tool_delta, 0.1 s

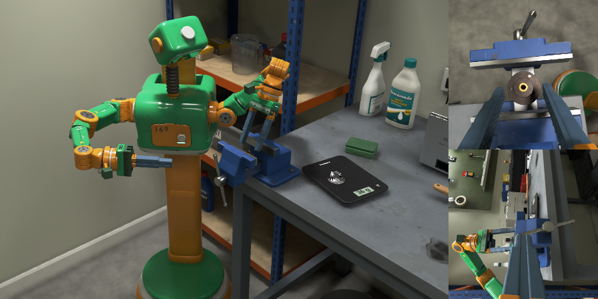R -150 744 1217, 100 7 1, -7 100 1, 0. L 82 738 1322, -33 90 -29, -66 0 75, 52. Camera 1765, 0 50 87, 100 -1 0

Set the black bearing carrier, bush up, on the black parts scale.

R500500500500500500500 L494501526500500500500
